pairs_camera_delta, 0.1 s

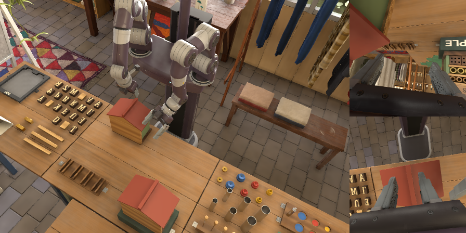R -220 -121 1401, 11 34 93, 89 39 -24, 44. L -122 66 1373, -65 72 24, 58 67 -46, 94. Base. Camera 1352, 6 -60 -80

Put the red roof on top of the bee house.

R: position x=+1 y=-2 z=+1 rotation rx=-0.1 ry=+0.0 rz=+0.0 | L: position x=+1 y=-2 z=+0 rotation rx=-0.2 ry=-0.1 rz=+0.0 | base forward=-32 left=+0 turn_left=+0.0
